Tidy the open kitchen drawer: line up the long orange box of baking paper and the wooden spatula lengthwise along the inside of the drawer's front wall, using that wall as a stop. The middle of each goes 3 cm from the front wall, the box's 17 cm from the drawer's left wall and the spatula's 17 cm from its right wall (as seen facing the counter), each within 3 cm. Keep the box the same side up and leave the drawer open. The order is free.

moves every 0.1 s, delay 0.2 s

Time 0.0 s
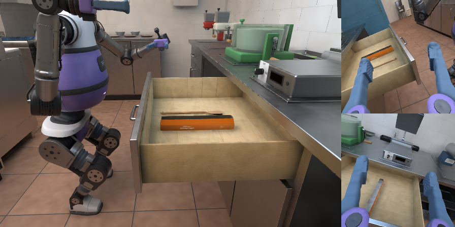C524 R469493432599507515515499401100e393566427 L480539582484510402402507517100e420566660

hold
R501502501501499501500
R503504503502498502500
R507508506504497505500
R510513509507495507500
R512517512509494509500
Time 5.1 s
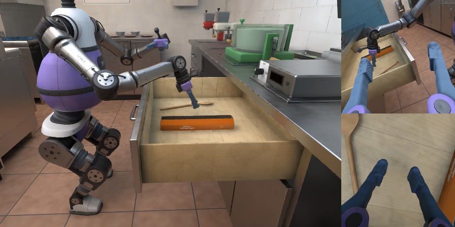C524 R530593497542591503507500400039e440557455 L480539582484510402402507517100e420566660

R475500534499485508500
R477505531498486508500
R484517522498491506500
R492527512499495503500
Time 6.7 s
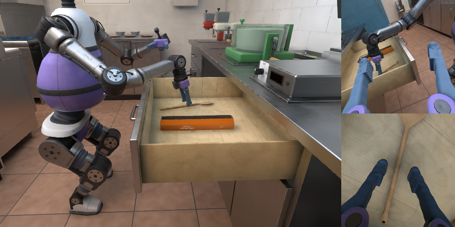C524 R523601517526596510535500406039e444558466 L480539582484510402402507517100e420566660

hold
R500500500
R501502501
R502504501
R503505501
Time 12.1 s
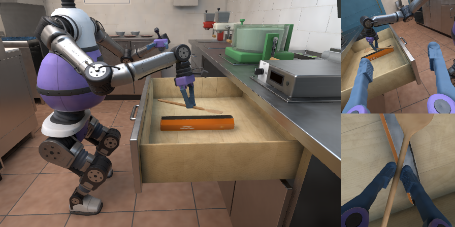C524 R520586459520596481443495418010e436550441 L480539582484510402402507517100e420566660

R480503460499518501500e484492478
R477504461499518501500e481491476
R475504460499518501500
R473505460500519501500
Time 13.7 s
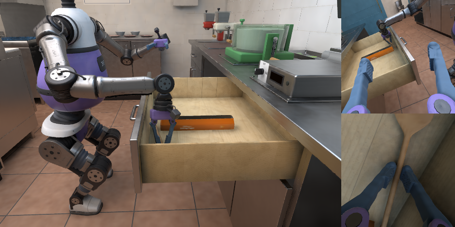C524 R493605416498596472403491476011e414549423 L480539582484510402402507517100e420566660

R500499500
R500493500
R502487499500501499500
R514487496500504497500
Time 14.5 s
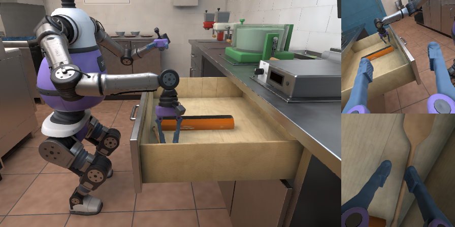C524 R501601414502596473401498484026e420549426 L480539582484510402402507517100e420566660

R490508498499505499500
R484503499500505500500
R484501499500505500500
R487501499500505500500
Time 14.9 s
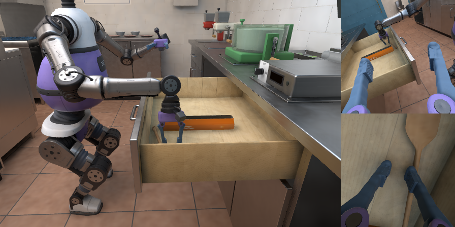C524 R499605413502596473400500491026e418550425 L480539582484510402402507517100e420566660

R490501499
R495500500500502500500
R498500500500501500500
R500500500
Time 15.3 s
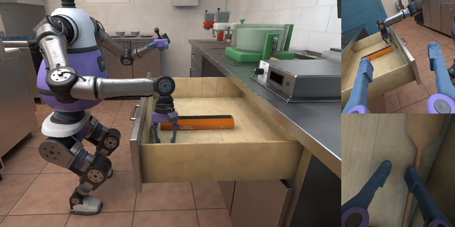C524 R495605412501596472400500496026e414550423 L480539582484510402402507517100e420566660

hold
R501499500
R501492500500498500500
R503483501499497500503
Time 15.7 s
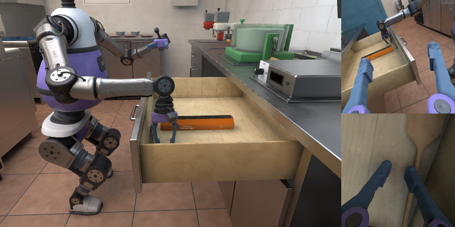C524 R495605412501596472400500497026e414550423 L480539582484510402402507517100e420566660

R506473502499494500500
R508468504498491500510
R511473508497487499500
R513483513496483499510
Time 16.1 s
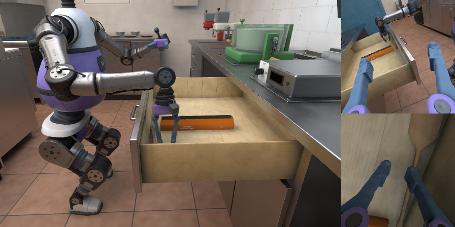C524 R497596413503596471401500490035e415548422 L480539582484510402402507517100e420566660

R515492517496482499500
R515497519497482499509
R514498519497482499500
R514499519496482498508
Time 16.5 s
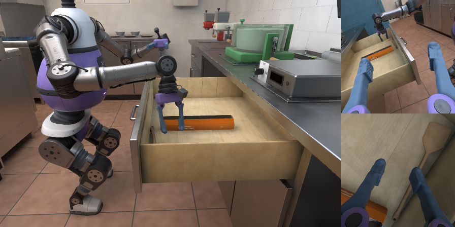C524 R503589420513594468408500462055e418545423 L480539582483510402402507517100e420566660

R514499519496482498500
R514499519497482498506
R515499519497482497500
R514499519497482497504
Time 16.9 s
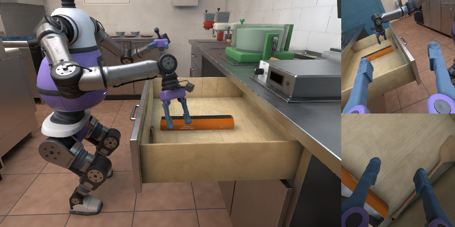C524 R510589429525591468421500438069e419546424 L480539582484510402402507517100e420566660

R514499519498482497500
R514499519498482497503
R514499520498482496500
R514499520498482496500
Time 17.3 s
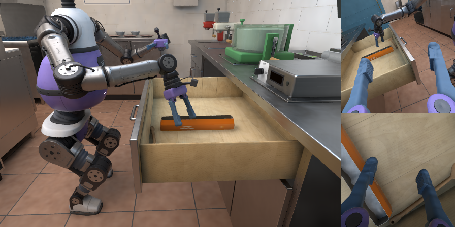C524 R515589436536589472439500421075e420546425 L480539582484510402402507517100e420566660

R514500519498482496500
R514499519499482496500
R514499520499482496500
R514499520499482496500
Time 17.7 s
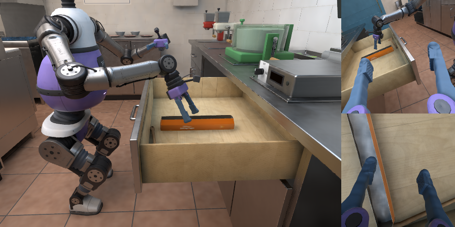C524 R522588446548586482466500406076e421547426 L480539582484510402402507517100e420566660

R514499520500482496500
R513500519500483496500
R510503515500485496500
R507505511500488497500
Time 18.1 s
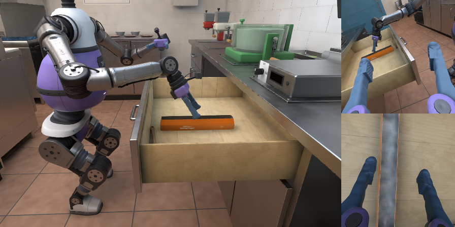C524 R528588453556583494489500401076e422547427 L480539582484510402402507517100e420566660

R503504506500493498500
hold
hold
hold
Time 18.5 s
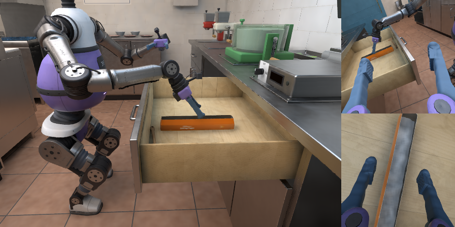C524 R530589457559581502504500400076e423548428 L480539582484510402402507517100e420566660

R500508499
R500517499
R501524499
R501527499
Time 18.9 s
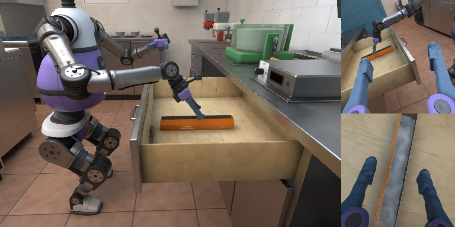C524 R530592457559581502504500400076e423549428 L480539582484510402402507517100e420566660

R500523500
R499517500
R500509500
hold
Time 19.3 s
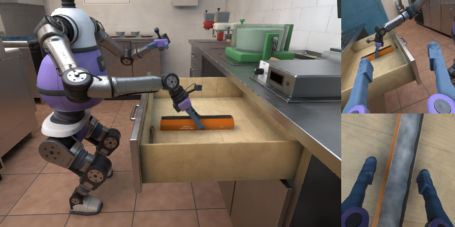C524 R530602457559581502504500400076e422552430 L480539582484510402402507517100e420566660

R500500500
R500500500500500501460
R500500500500500501460
R500500500500500500460
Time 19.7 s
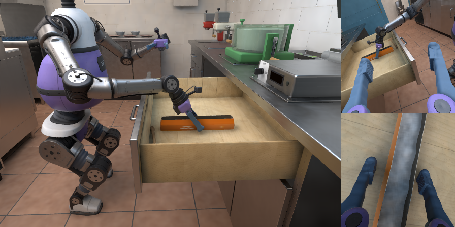C524 R530603457559581502504500400076e422553430 L480539582484510402402507517100e420566660

R500500500500500500460
R500499500500500500490
R500495500500500500490
R500490500500500500490
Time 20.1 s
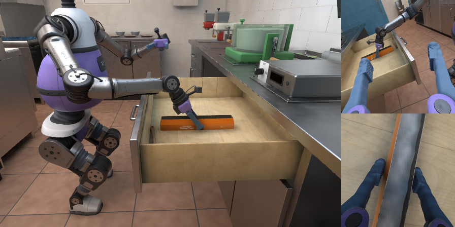C524 R530604457559581502504500400046e422553430 L480539582484510402402507517100e420566660

R500482500
R500477500
R500480500
R500486500
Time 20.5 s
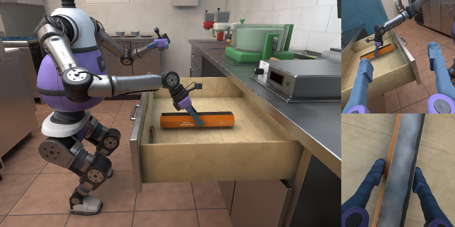C524 R530598457559581502504500400046e422552429 L480539582484510402402507517100e420566660

R500493500
hold
hold
R497500505500496500500
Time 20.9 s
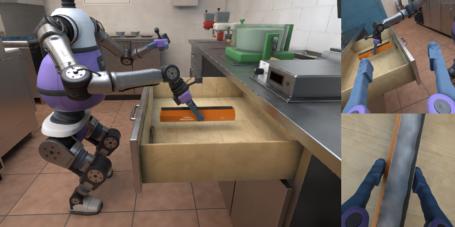C524 R530593457558581502504500400046e423549428 L480539582484510402402507517100e420566660

R493500512500491500500
R491499517500486500500
R490499520500483500500
R488500521500483500500
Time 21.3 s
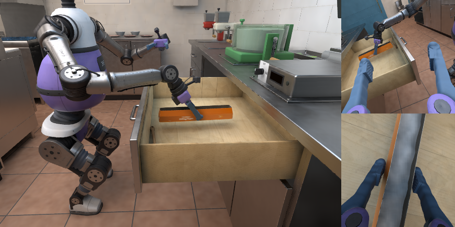C524 R528594462558581509516500401046e421549427 L480539582484510402402507517100e420566660

R487501521501483500500
R487500521501482500500
R487500521500482500500
R486500521500482500500
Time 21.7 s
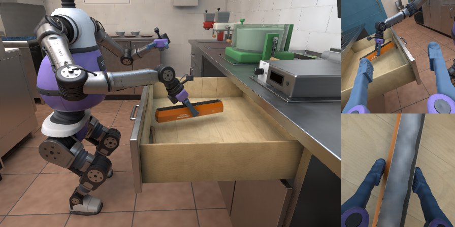C524 R523594470554581523539500408046e420549426 L480539582484510402402507517100e420566660

R486500521500482500500
R486500521500483500500
R485500521500483500500
R484500521500482500500
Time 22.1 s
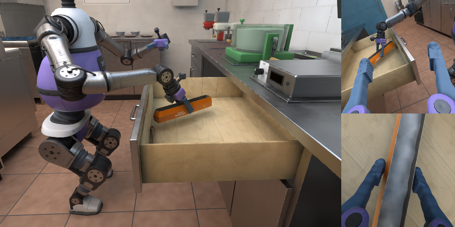C524 R517594480545581538565500424046e419549425 L480539582484510402402507517100e420566660

R484500521500482500500
R483500521500482500500
R482500520500482501500
R481500520500483501500
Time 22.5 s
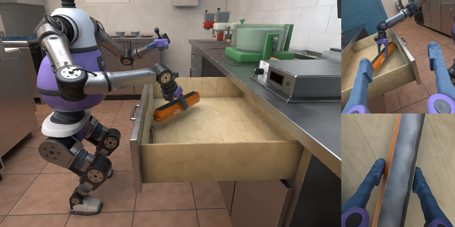C524 R510595488535581547581499442046e419549426 L480539582484510402402507517100e420566660

R481500520500483500500
R480501520500482500500
R479501520500482500500
R479501520500483500500
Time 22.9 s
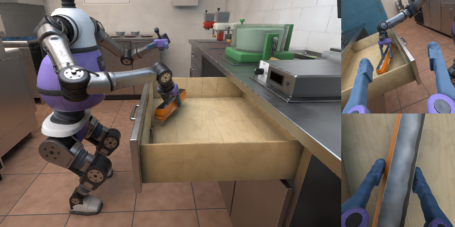C524 R501595498518581556595500469046e421550428 L480539582484510402402507517100e420566660

R480502519500483500500
R482509516500484501500
R485515513500486501500
R490517508501491500500
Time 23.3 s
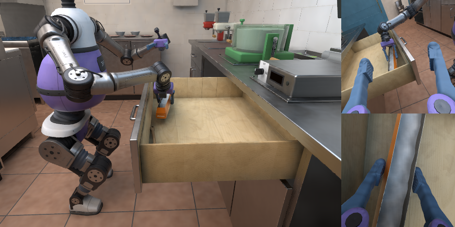C524 R492597506503581558600500494046e423552430 L480539582484510402402507517100e420566660

R495516503500496500514
R498509501
R500502500
R500500499500500500500
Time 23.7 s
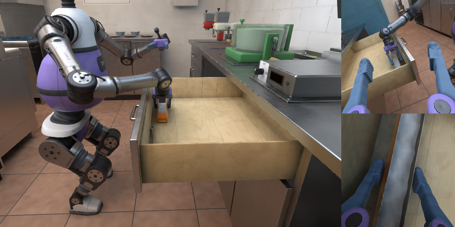C524 R489603509498581559600500503058e424555432 L480539582484510402402507517100e420566660

R500499499
R500492500
R500484500
R501474500
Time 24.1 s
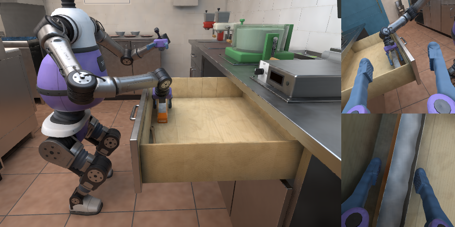C524 R489602509498581559600500503060e424554432 L480539582484510402402507517100e420566660

R504468500500500500479
R518475501
R531490502500500500466
R534504502
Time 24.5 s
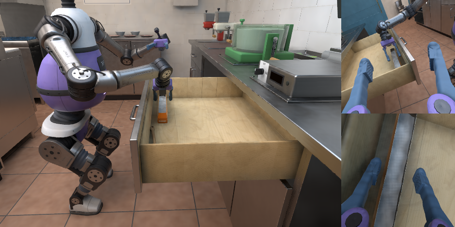C524 R493591509498581559600500503054e427550432 L480539582484510402402507517100e420566660

R528514501
R516523501
R505529500
R494524499
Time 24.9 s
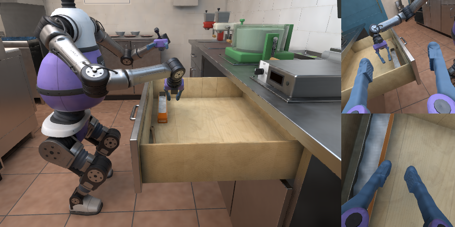C524 R504596509498581559600500504026e434552441 L480539582484510402402507517100e420566660

R487515499
R483507499
R481503499
R485501500
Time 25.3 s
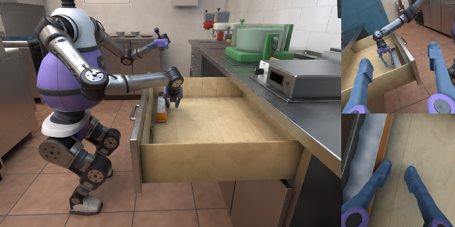C524 R500603509498581559600500503026e430555439 L480539582484510402402507517100e420566660

R489500500
hold
R497501499
hold
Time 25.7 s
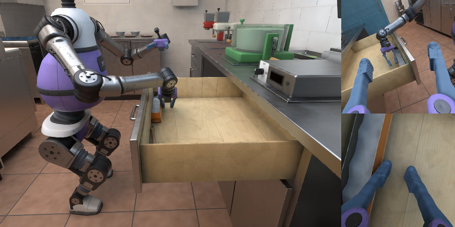C524 R496603509499581559600500503026e427555436 L480539582484510402402507517100e420566660

hold
R500494500
R502485500500500500503
R505473500501501500500
R507464500502503500516
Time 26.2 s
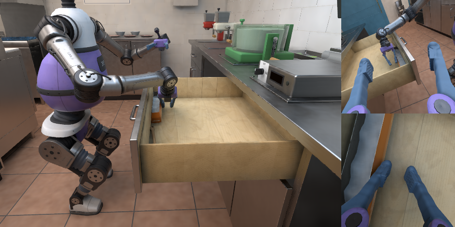C524 R496601509498581559600500503026e428554436 L480539582484510402402507517100e420566660

R505457500503508500500
R502452501504513500514
R499449501506515499500
R498451500506515499512
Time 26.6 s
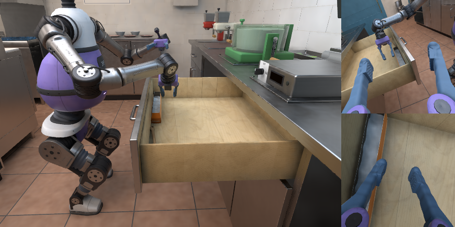C524 R498585509504579561600500494047e429550433 L480539582483510402402507517100e420566660

R497457500506516499500
R495463500507516499511
R493469500507516498500
R492473499506516498509
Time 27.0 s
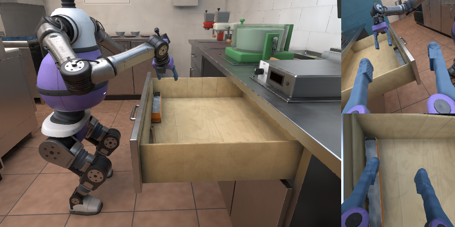C524 R496562509523572565595500468077e423543425 L480539582483509402402507517100e420566660

R491475499506516497500
R490478499506516497509
R490481499506516496500
R490483500506516496505
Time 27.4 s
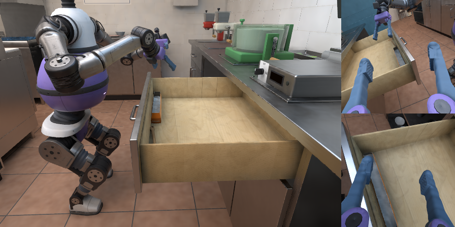C524 R492551509542565563584500445095e416539419 L480539582483510402402507517100e420566660

R490486500505513497500
R492489499504510497500
R496494499502506498500
hold
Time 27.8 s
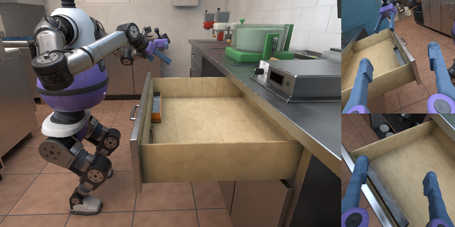C524 R488545509556559558572500431100e411537416 L480539582483510402402507517100e420566660

hold
hold
hold
hold
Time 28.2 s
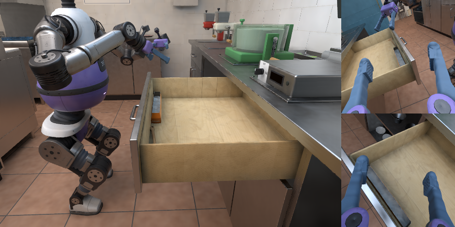C524 R488544509559557557569500428100e410536415 L480539582483510402402507517100e420566660

hold
hold
hold
hold
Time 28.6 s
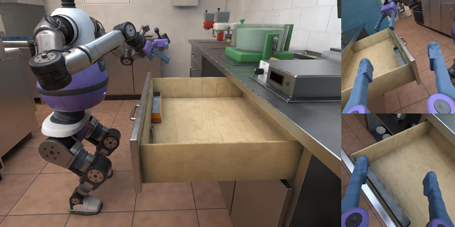C524 R488544509559557557570500428100e410536415 L480539582484510402402507517100e420566660

hold
hold
hold
hold
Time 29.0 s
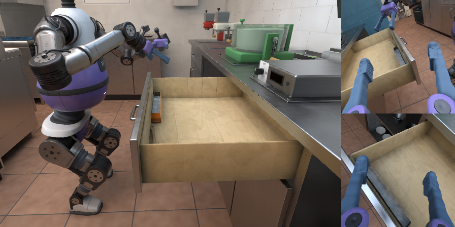C524 R488544509559557557570500428100e410536415 L480539582484510402402507517100e420566660

done
